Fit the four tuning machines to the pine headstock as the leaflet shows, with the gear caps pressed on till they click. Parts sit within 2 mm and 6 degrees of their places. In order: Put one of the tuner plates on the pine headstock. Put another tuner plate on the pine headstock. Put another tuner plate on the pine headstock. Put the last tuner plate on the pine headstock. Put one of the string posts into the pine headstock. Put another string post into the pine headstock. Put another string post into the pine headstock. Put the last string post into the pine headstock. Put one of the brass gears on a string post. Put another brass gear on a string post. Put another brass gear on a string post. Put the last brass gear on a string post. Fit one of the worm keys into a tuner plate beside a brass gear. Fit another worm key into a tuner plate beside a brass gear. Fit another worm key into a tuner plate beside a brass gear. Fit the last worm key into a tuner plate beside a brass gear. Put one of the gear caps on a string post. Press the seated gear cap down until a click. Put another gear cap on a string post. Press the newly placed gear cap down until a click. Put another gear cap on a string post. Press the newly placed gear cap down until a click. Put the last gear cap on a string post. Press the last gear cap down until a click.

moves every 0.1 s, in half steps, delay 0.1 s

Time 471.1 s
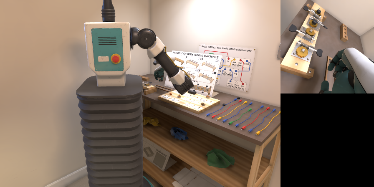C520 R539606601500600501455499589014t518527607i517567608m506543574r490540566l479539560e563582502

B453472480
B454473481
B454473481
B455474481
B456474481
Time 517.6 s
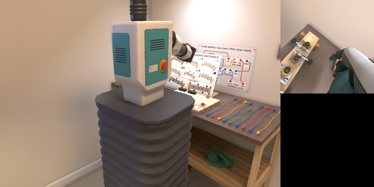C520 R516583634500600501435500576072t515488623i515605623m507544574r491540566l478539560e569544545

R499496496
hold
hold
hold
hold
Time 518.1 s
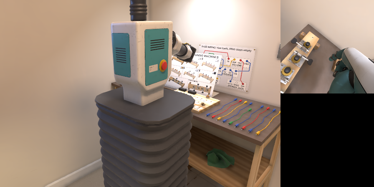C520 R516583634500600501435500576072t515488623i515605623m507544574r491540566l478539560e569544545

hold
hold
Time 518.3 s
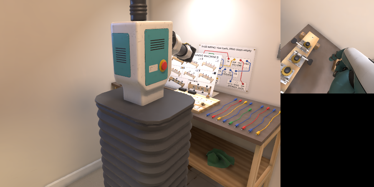C520 R516583634500600500435500576072t515488623i515605623m507544574r491540566l478539560e569544545

hold
hold
hold
hold
hold
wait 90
done
